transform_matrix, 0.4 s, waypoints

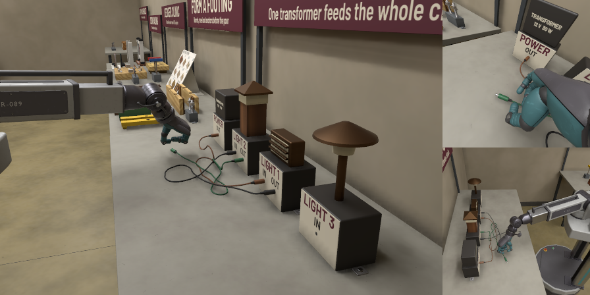R 537 475 892, -27 23 -93, 80 60 -9, 8, tips 17 29 104, 18 67 106, 6 36 87, -9 32 79, -18 32 70. Base. Camera 827 -756 1309, -10 94 -33, 100 9 -2
matrix: -0.536 0.799 -0.274 0.537 0.770 0.595 0.231 0.475 0.348 -0.087 -0.934 0.892; gripper: 0.008; thumb: 0.017 0.029 0.104; index: 0.018 0.067 0.106; middle: 0.006 0.036 0.087; ring: -0.009 0.032 0.079; little: -0.018 0.032 0.070
base: 0.000 0.000 0.000

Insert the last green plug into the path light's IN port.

matrix: -0.576 0.760 -0.302 0.527 0.736 0.643 0.213 0.499 0.355 -0.099 -0.929 0.863; index: 0.018 0.067 0.105; middle: 0.006 0.036 0.086; ring: -0.009 0.031 0.078
